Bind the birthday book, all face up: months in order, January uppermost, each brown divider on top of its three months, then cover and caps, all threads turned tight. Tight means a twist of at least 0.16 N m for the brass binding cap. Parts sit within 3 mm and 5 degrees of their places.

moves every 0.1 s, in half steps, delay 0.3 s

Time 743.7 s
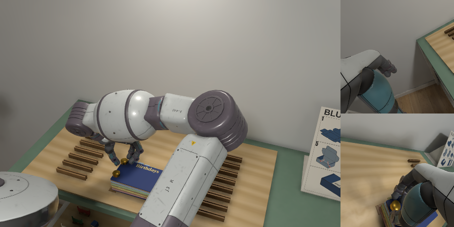C537 R462726479500600499588500547027t522534653i534582654m509582654e530634416 L325688499500600500478500402119t521513652i530370654m506370654e261707410

R501500497501394502500
R502498499501400502500e578546424
R503500501502408504500
R503500501500416504500e550536445
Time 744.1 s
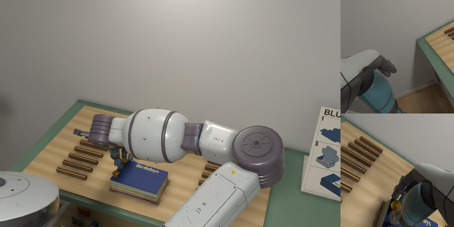C537 R462726479501600499530501595027t522534653i534581654m509582654e554651405 L325688499500600499478500402119t521513652i530370654m506370654e261707410

R503500501500422504500
R501498502500426504500
R501500502499428503500e517530488
R501500502499430503500e509548505
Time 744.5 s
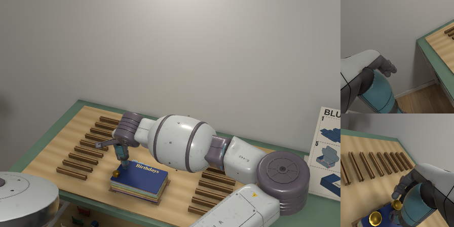C537 R462726479502600499466501594027t522534653i534581654m509582654e567659392 L325688499500600499478500402119t521513652i530370654m506370654e261708410

R499500503499430503500
R501502502499428503500
R501500502499424503500
R500500500498420501500
